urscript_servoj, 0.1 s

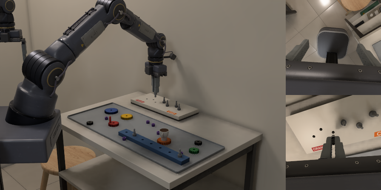R joints 37 45 -11 61 -7 60 19, 456 -598 85, 0 0 -100, -87 -50 0, 7. L joints -34 33 -6 91 -16 67 37, 445 27 243, 0 0 -100, 0 -100 0, 110. Torso joints 538. Base. Camera -1173 -498 615, 95 -2 -32, -3 -100 -1
servoj([0.6491, 0.7854, -0.1916, 1.0695, -0.1298, 1.0558, 0.3323]) # right
rq_move(240) # right
servoj([-0.6002, 0.5808, -0.1019, 1.5886, -0.2710, 1.1631, 0.6417]) # left
rq_move(0) # left
set_torso([0.538])
set_base([0.000, 0.000, 0.0000])

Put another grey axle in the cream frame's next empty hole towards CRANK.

servoj([0.6502, 0.7900, -0.1915, 1.0677, -0.1294, 1.0533, 0.3324]) # right
rq_move(254) # right
servoj([-0.6000, 0.5815, -0.1019, 1.5878, -0.2709, 1.1634, 0.6414]) # left
set_base([0.000, 0.000, 0.0002])
